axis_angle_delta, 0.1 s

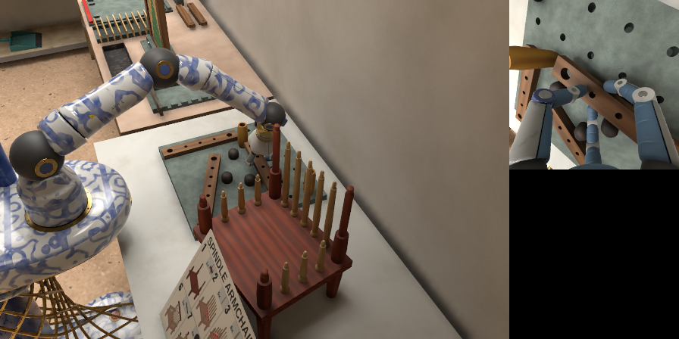R 640 129 69, 0 40 -92, -2 -92 -40, 34, tips 0 -21 144, 24 11 146, -25 11 146. Base. Camera 222 -918 1064, 26 68 -68, 93 -37 -1

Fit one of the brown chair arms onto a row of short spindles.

position: 0.4 -0.9 4.3; rotation: -0.07 0.06 -1.00 5.9; gripper: 1.9; thumb: 0.0 0.1 -0.1; index: -1.0 -0.2 -0.3; middle: 1.0 -0.3 -0.4
base: 0.0 0.0 0.0
